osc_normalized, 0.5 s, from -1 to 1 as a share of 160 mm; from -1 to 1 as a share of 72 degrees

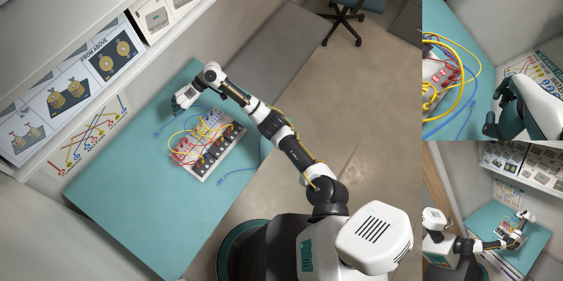R 533 -542 150, 40 4 -92, 52 81 26, 13, tips 17 27 106, 17 67 108, 6 43 74, -10 40 65, -21 39 59. Base. Camera 411 80 1272, -2 -41 -91, -100 -7 5

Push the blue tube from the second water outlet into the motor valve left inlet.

[-0.022, -0.041, -0.012, 0.004, -0.001, 0.000, 0.72, 0.000, 0.000, 0.000, 0.000, 0.000, 0.000, 0.000, 0.000, 0.000, 0.000, 0.000, 0.000, 0.000, 0.000, 0.000, 0.043, 0.099, 0.013]
